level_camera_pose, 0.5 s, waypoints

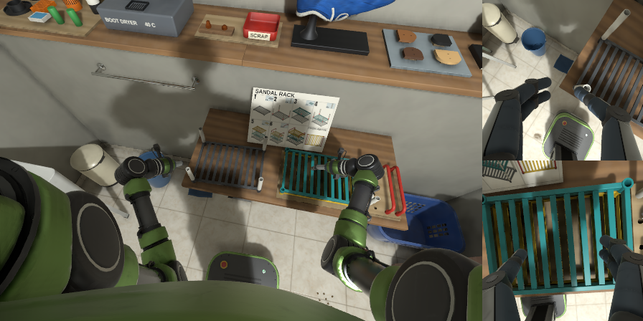R 398 854 426, 7 94 35, 98 0 -20, 113, tips 0 -65 146, 12 64 147, -12 65 147. L -299 770 404, -13 88 45, 96 0 27, 35, tips 0 27 145, 12 -25 147, -12 -25 146. Base. Camera 984, 0 87 49, 100 0 0
R599714356507594535598500480113t500500500i500500500m500500500 L425692351487588545596500527035t500500500i500500500m500500500 B500500500

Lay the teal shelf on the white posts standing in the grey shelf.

R600731360507593535598500480112 Lt500500499
